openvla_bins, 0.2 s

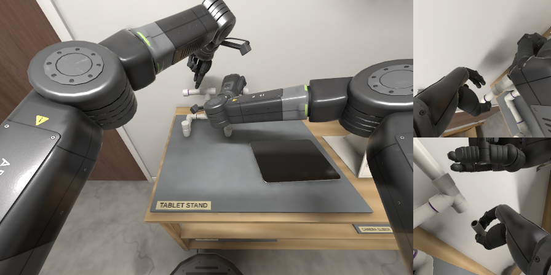R 119 -187 557, 51 -6 86, 0 -100 -7, 15, tips 15 31 124, 23 60 125, 7 62 125, -10 43 56, -22 42 51. L -35 -215 529, -36 67 65, 1 70 -71, 43, tips 15 -18 124, 23 -76 125, 6 -76 125, -10 -40 66, -21 -40 59. Base. Head 0 35. Camera 410, 0 -71 -71

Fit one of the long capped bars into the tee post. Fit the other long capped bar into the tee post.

113 128 128 128 128 128 0 128 128 128 128 128 128 128 128 128 128 128 128 128 128 128 124 122 122 126 141 110 115 128 128 128 128 128 128 128 128 128 128 128 128 128 128 128 128 128 128 128 128
